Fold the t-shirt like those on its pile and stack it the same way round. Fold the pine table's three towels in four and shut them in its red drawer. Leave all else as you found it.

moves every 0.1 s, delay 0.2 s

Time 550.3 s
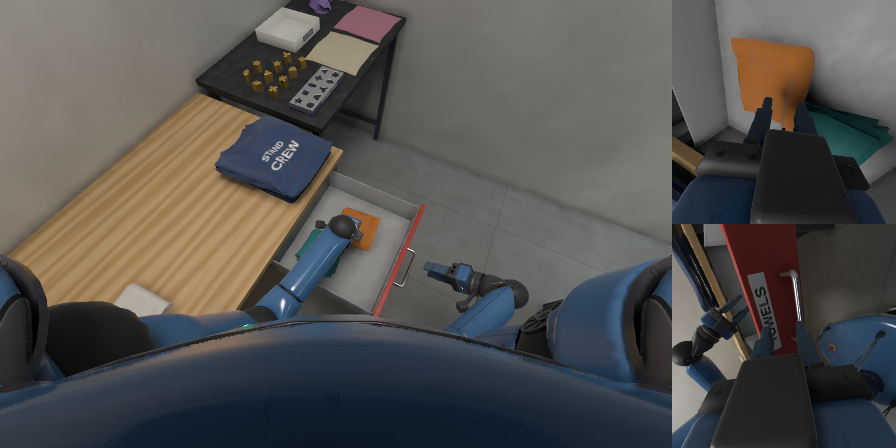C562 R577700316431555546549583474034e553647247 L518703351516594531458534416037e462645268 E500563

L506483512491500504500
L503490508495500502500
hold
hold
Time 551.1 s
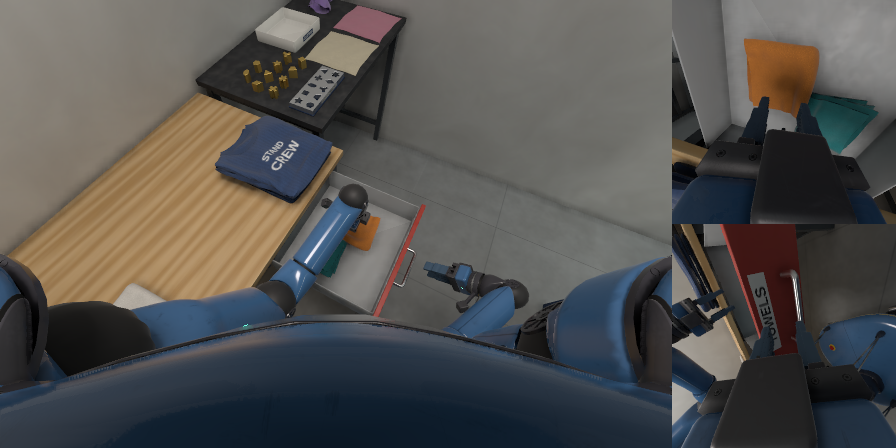C562 R577700316431555546549583474034e553647247 L520695355510598519456521413041e469641278 E500563

R500481500e499482500 L500481500e501482501
R500476500e499480499 L499476500e500479501
R500475500e499479499 L499475500e500479501
R499477499e499480499 L500477500e501479501
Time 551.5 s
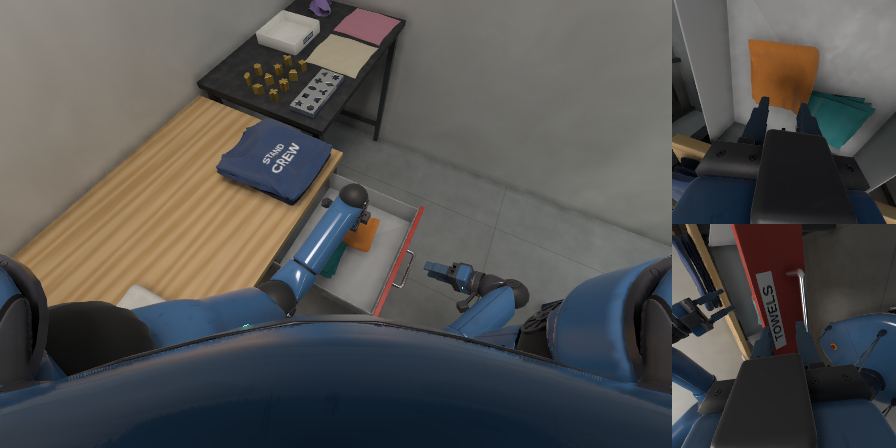C562 R577700316431555546549583474034e553646247 L520695355510598519456521413041e469639278 E500563

R500479500e499480499 L500479500e501480501
R500481500e500480500 L500481500e500480500
R500481500e500480500 L500481499e500480500
R500481500e500480500 L500480499e500480500
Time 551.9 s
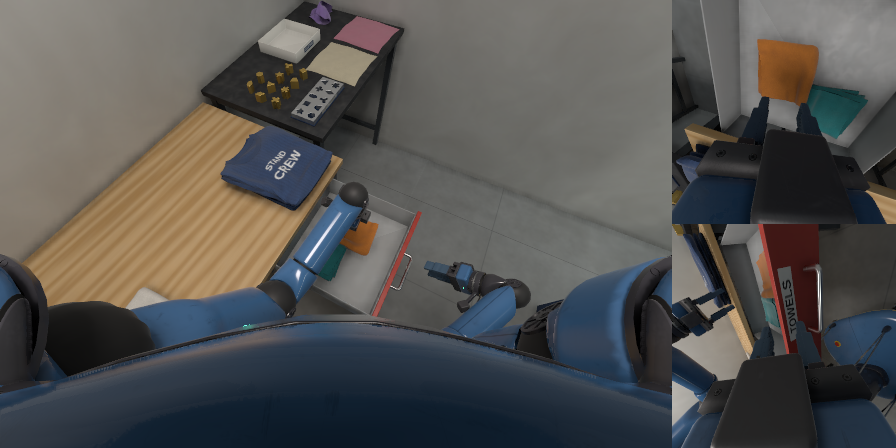C562 R577699316431555546549583474034e553646246 L520694355510598519456521413041e469639278 E500563

R500482500e500480500 L500482500e501480501
R500488500e501482501 L500489500e500482501
L500496500
hold
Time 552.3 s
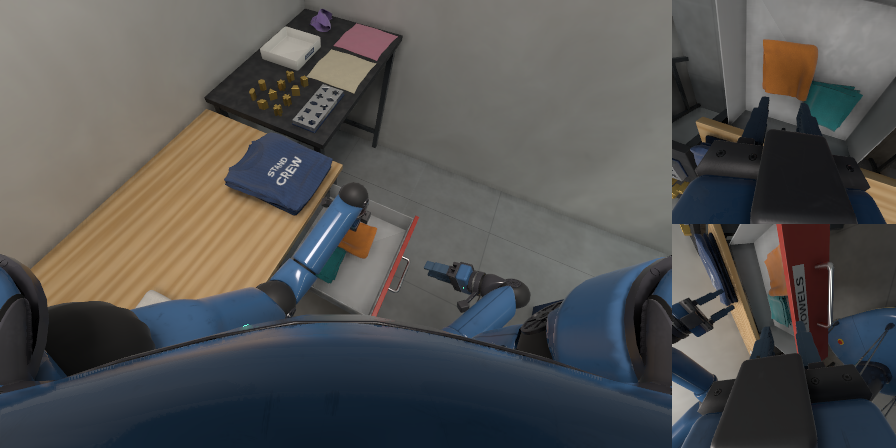C562 R577700316431555546549583474034e553647247 L520695355510598519456521413041e469641278 E500563

hold
hold
hold
L495497498500498500500
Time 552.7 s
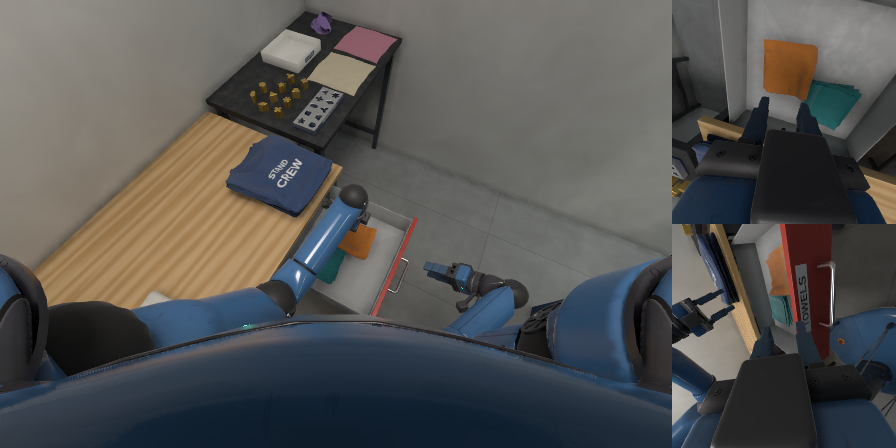C562 R577701316431555546549583474034e553647247 L520696355510598519456521413041e469641278 E500563

L489496497499495500500
L483495495499491499500
L478492494499488498503
L472491493499485498500
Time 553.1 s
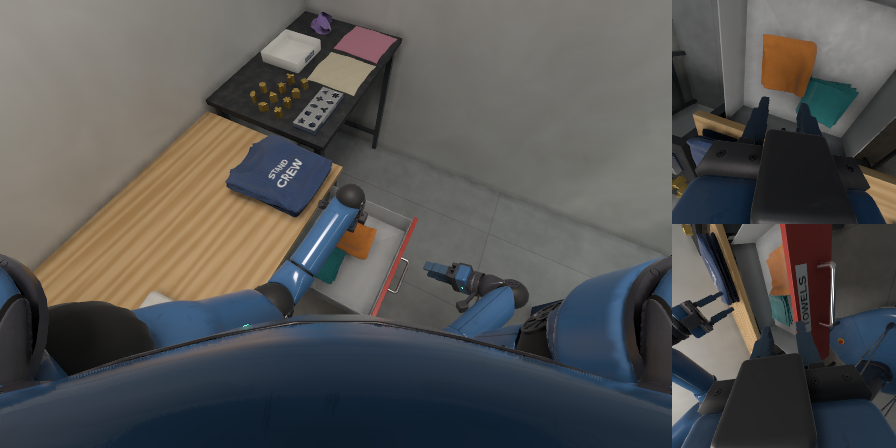C562 R577701316431555546549583474034e553647247 L516694354509598519463521410041e467642276 E500563

L469491492499484498500
L468491491499484498500
L468491492498483498500
L468492492498483498500
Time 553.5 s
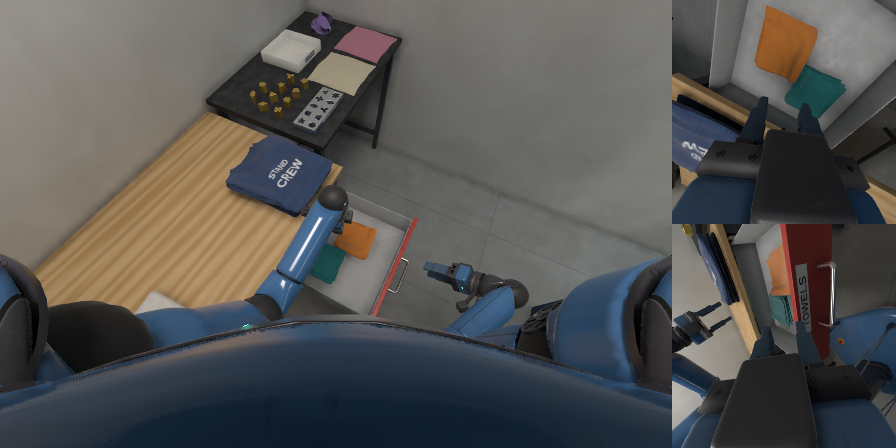C562 R577701316431555546549583474034e553647247 L503690350508598520486521403044e460645270 E500563

L468492493499483499503
L467493493499483499500
L467494492498483498500
L468494493498483498500
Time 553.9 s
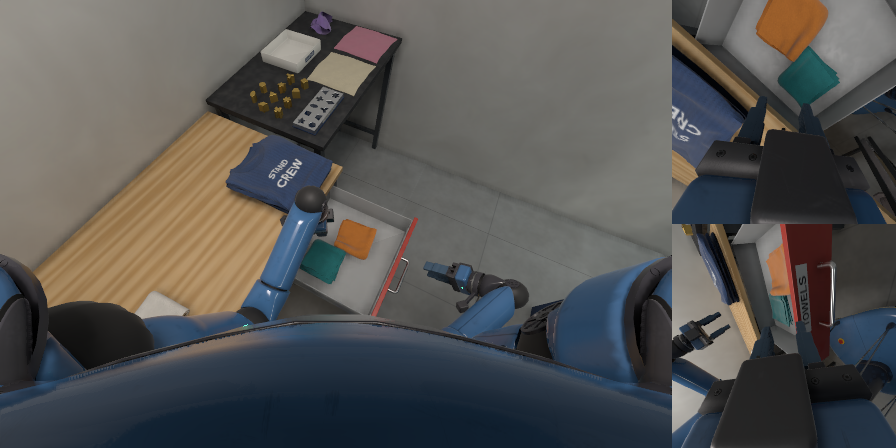C562 R577701316431555546549583474034e553647247 L488686347506598519513518403047e455646264 E500563

L467495493499483498500
L467496493499483498500
L468497494499483498503
L468498494498484499500
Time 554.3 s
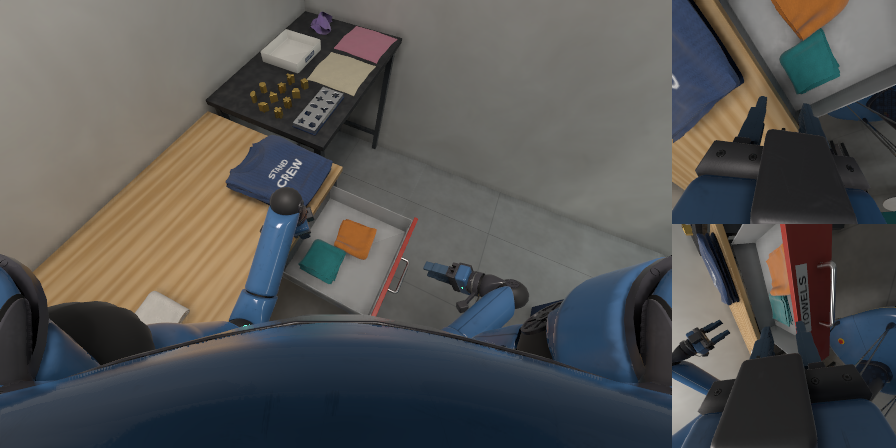C562 R577701316431555546549583474034e553647247 L473684344505598519539515409047e451647258 E500563

L467499494498484499500
L466500495499483499500
L465501496499483499500
L464501497498483500500
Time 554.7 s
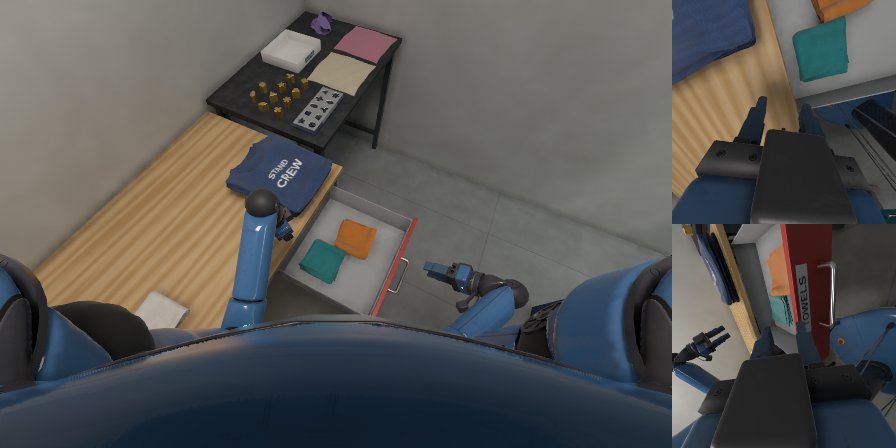C562 R577701316431555546549583474034e553647247 L458684341503598517561512422050e450647255 E500563

L463500498498483500500
L463500499499483499500
L463501499499483499500
L462502499498483500500
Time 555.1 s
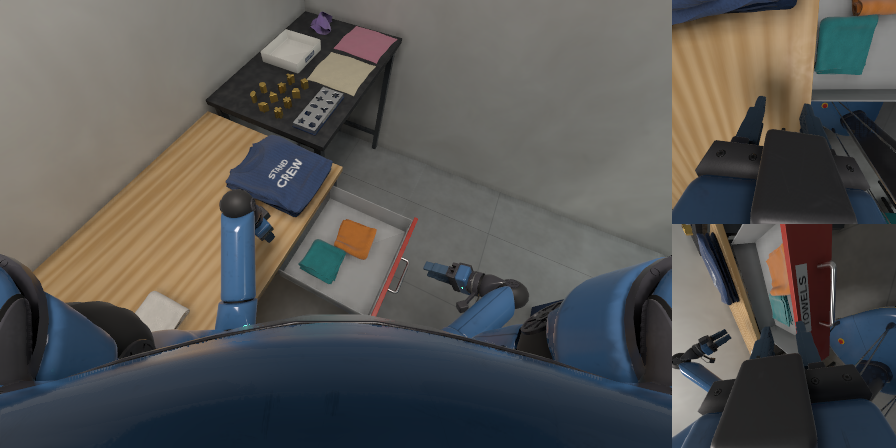C562 R577701316431555546549583474034e553647247 L442684340500599515580509441050e449647255 E500563

L462502499498483500503
L464502498499483500500
L464502498499483500500
L465501497498483500500
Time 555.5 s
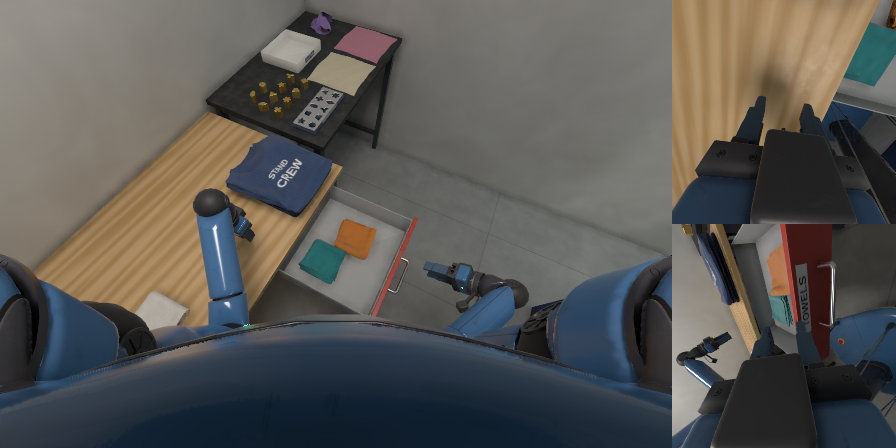C562 R577701316431555546549583474034e553647247 L425685340498599513593507464053e447647258 E500563

L467502495498483499500
L469502493499483499500
L471503491499483500500
L474502489499483500500
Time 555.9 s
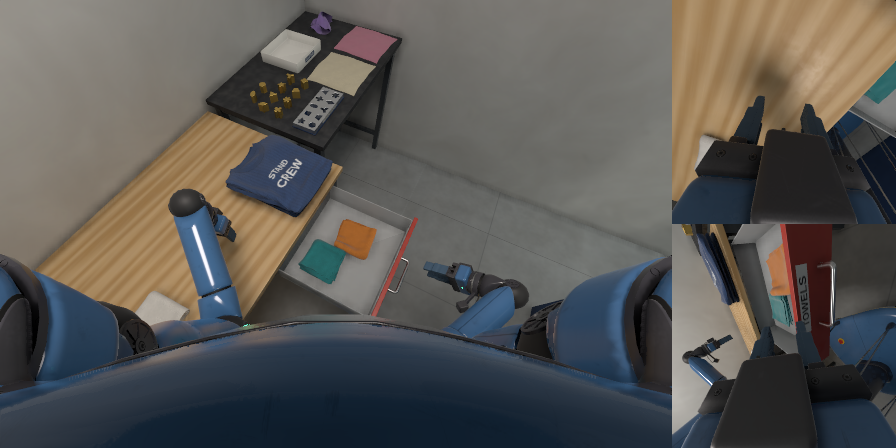C562 R577701316431555546549583474034e553647247 L410686338496600509599505489053e444647261 E500563

L476502487498483500500
L477503484498484500500
L478503482498484500500
L479504479498483501500
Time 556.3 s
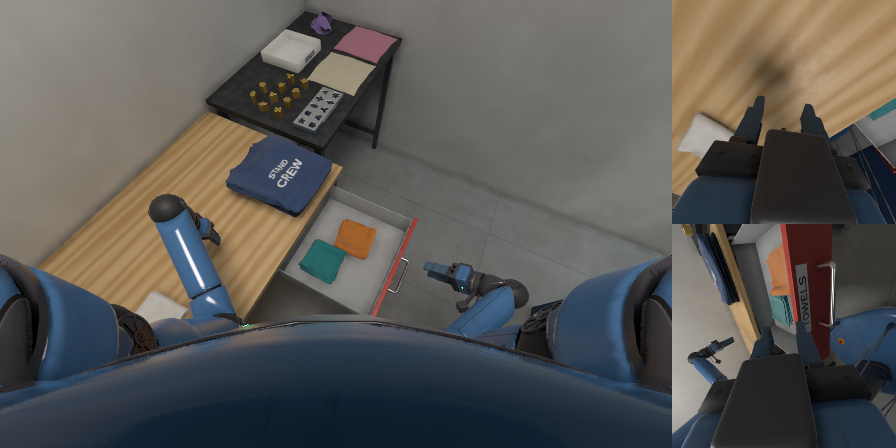C562 R577701316431555546549583474034e553647247 L399687332495600506599504515053e442646262 E500563

L479505478498483501500
L479505476497483501500
L478506475497483501500
L478507474497483501500
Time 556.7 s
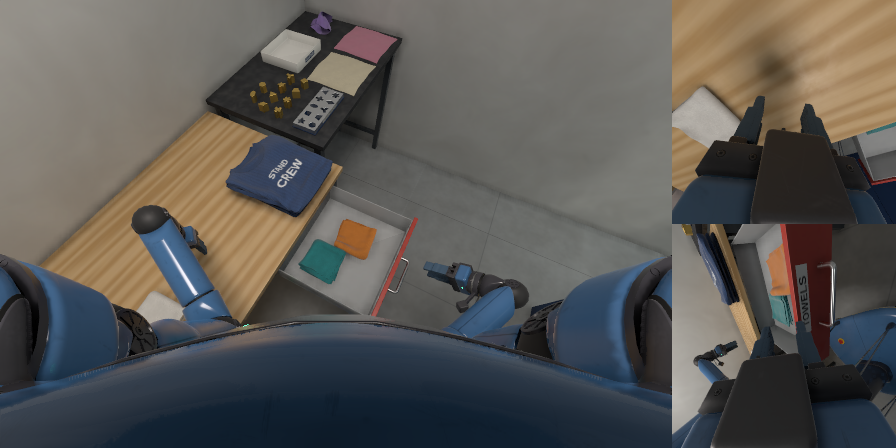C562 R577701316431555546549583474034e553647247 L388690321493600500590506544053e441647260 E500563

L479507472497483501500
L479507471498483502500
L479508470498483502500
L480508469497484501500
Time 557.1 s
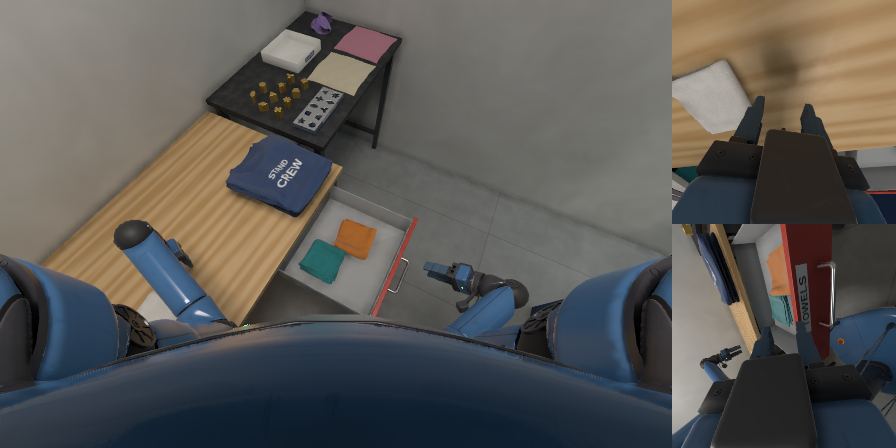C562 R577701316431555546549583474034e553647247 L379693308492600495575509565053e441647258 E500563

L480508468497484501500
L482507470498485501500
L486507474498487501500
L489505480498490501500
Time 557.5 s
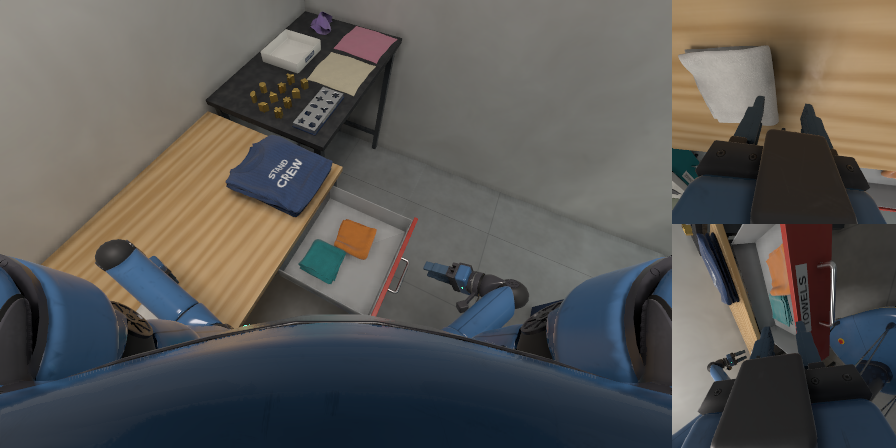C562 R577701316431555546549583474034e553647247 L371697296493599490559512580053e440647256 E500563

L492503486499493501500
L496501493
hold
hold
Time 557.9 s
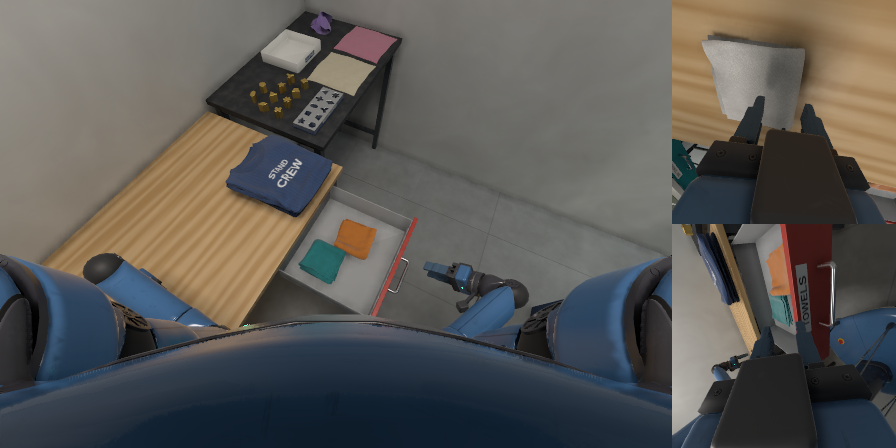C562 R577701316431555546549583474034e553647247 L367698290493599488550514586053e439647256 E500563

L501502500
L501505500499499500500
L500507499499498500500
L500509500499498501500
L500511500499498501500
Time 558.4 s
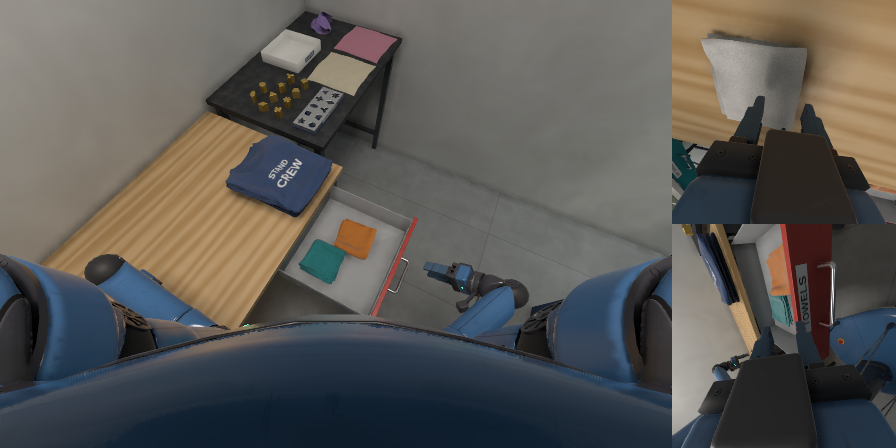C562 R577701316431555546549583474034e553647247 L368700290493599487549515586053e439647256 E500563

L501512499499497501497
L500513499499497501500
L500513499499498501500
L500511500499498501500
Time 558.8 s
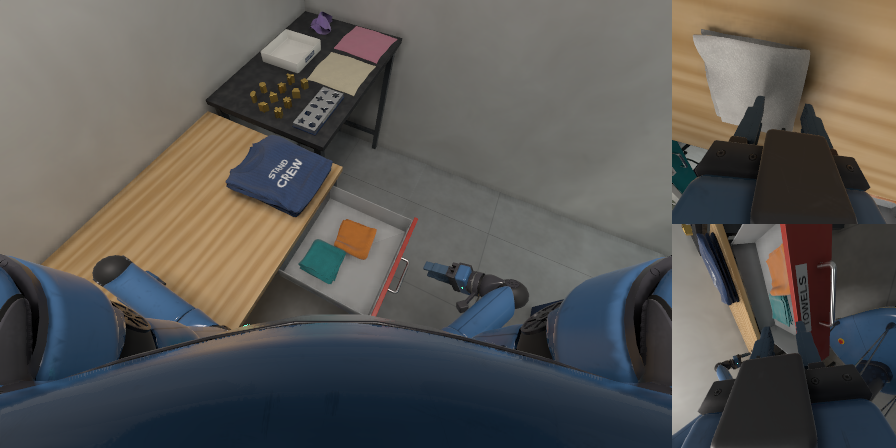C562 R577701316431555546549583474034e553647247 L368706289493599484545517588053e440647256 E500563

L501510500499498501500
L500508500500498501500
L500505499
hold
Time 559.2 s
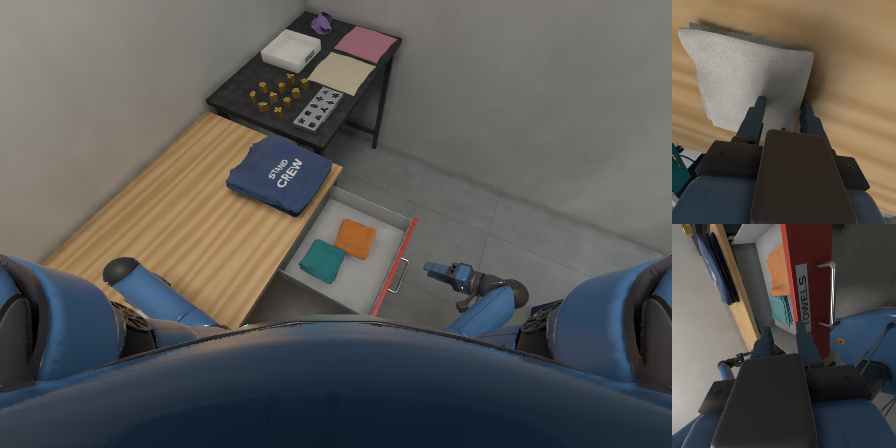C562 R577701316431555546549583474034e553647247 L368710289492598483542519589050e440647256 E500563

hold
L500500500
L500500500499500500500
hold
L500500500
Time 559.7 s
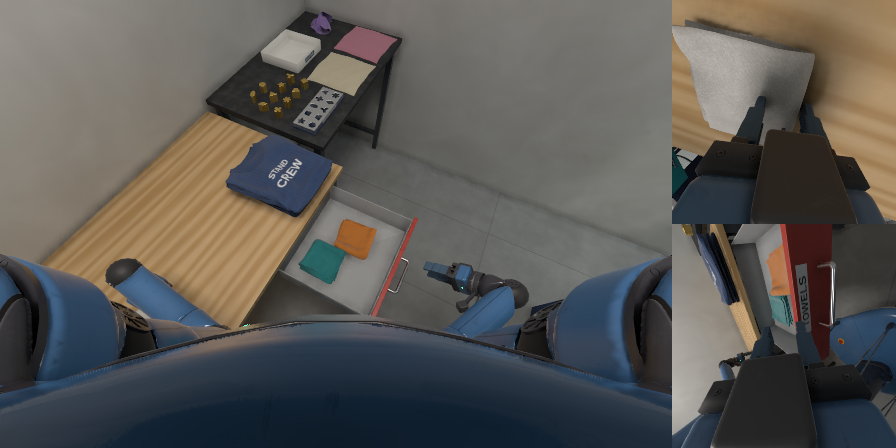C562 R577701316431555546549583474034e553647247 L368711289492598483542519589050e439647256 E500563

hold
L500501500
L500503499
L500503499
L500503499500500500487
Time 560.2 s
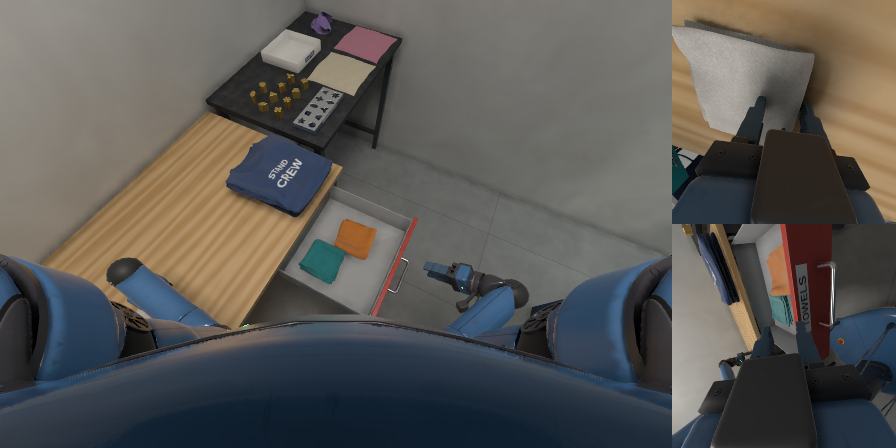C562 R577701316431555546549583474034e553647247 L368712289491598482542520589050e439647256 E500563

hold
hold
hold
hold
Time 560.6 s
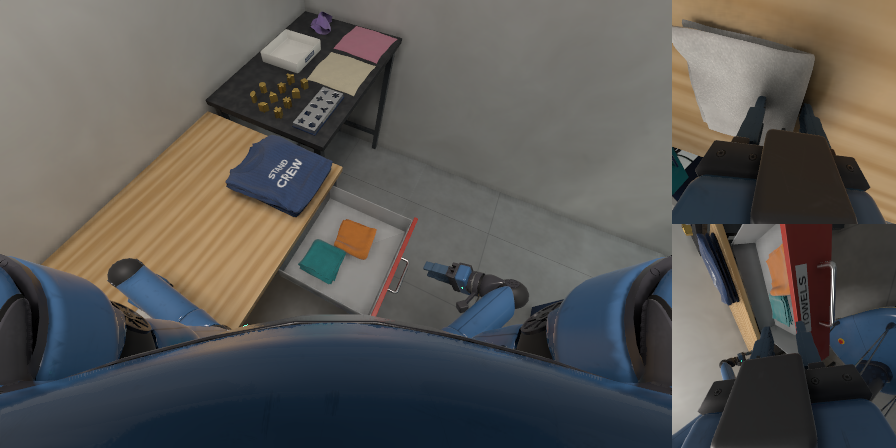C562 R577701316431555546549583474034e553647247 L368712289491598482541520589038e439647256 E500563

L500503500
hold
hold
L500503500
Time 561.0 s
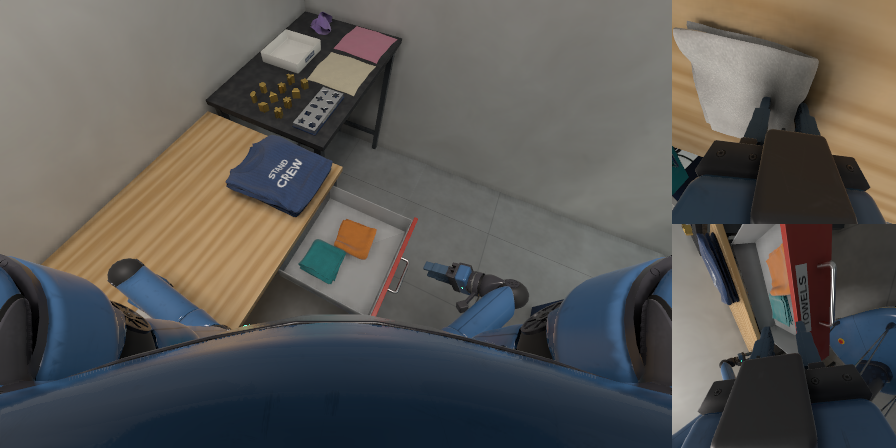C562 R577701316431555546549583474034e553647247 L367712289491598482541520589038e439647256 E500563

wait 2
L500504500
L500504500501500500490
L500503500501500500490
L500503500501500499490
hold
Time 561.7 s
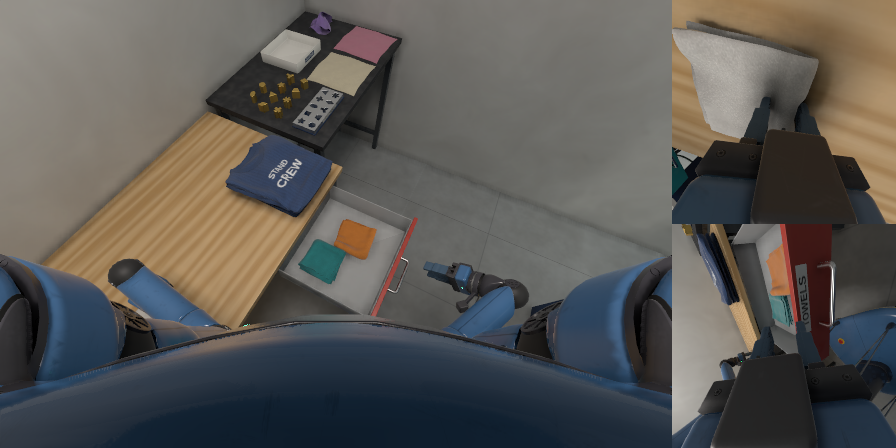C562 R577701316430555546549583474034e553647247 L367712289491598482541520589038e439647256 E500563

hold
L501504501500500499492
L501504501
hold
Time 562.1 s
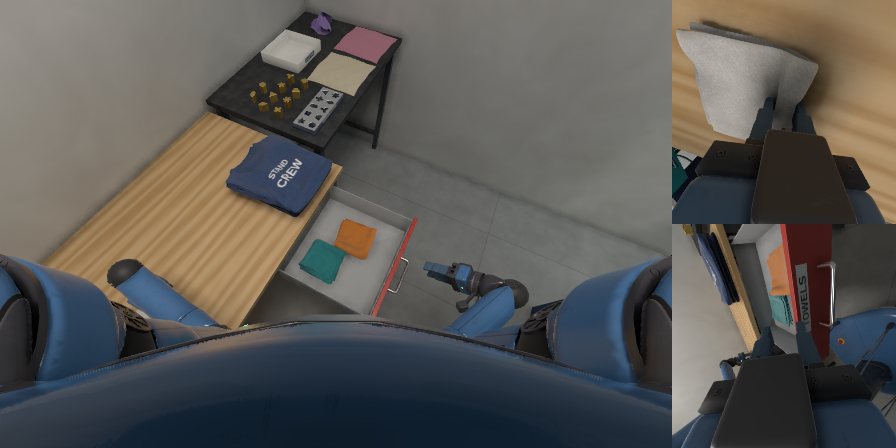C562 R577701316431555546549583474034e553647247 L367712289491598482541520589030e439647256 E500563

hold
L501504501501500500504
L501504500501500500490
L501504500501500499490
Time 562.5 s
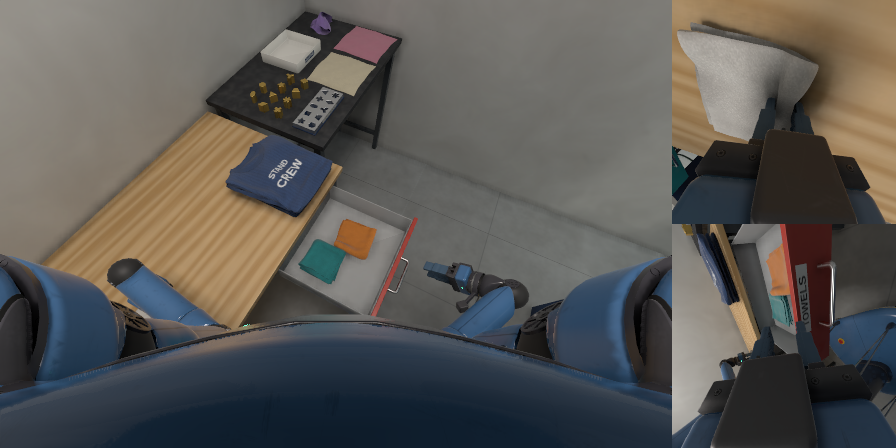C562 R577701316430555546549583474034e553647247 L367712289491598482541520589025e439647256 E500563

L501504500500500499490
hold
L500504500501500499490
hold
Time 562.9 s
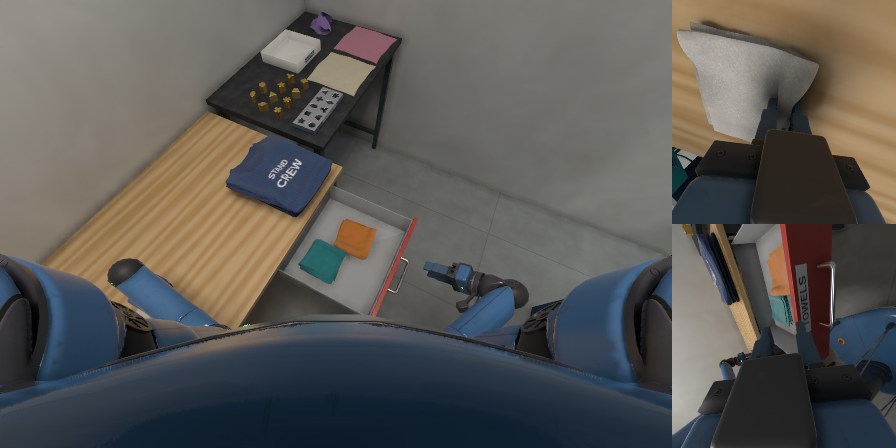C562 R577701316430555546549583474034e553647247 L367712289491598482541520589021e439647256 E500563

hold
L500504500500500500500
L500504500500500500491
L500504499500500500491
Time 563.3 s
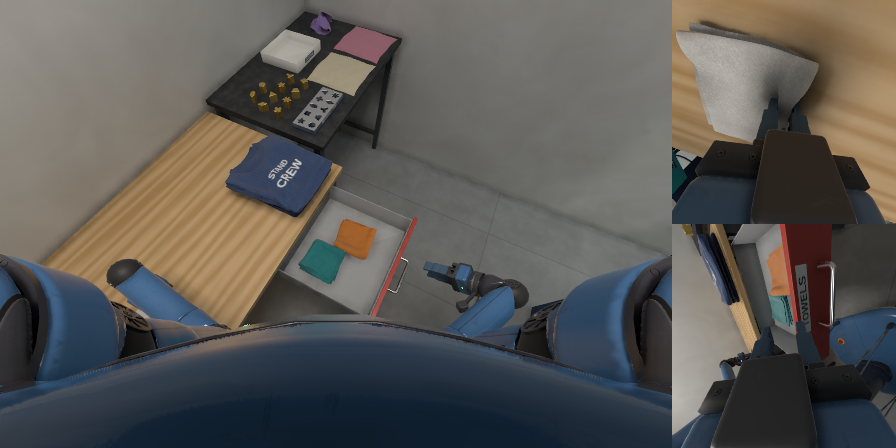C562 R577701316430555546549583474034e553647247 L367712289491598483541519589019e439647256 E500563

L500504499500500500491
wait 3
L500500500500500499500
L500496500501500499500
L500490500503501499500
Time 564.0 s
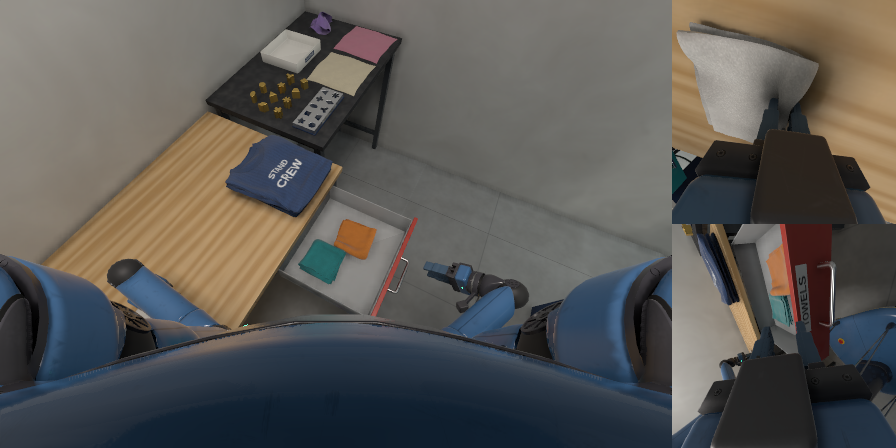C562 R577701316430555546549583474034e553647247 L367712289491598483541519589018e439647256 E500563

L500484501503501499500
L499479502504500499500
L500476503505500499500
L500476504504500499500
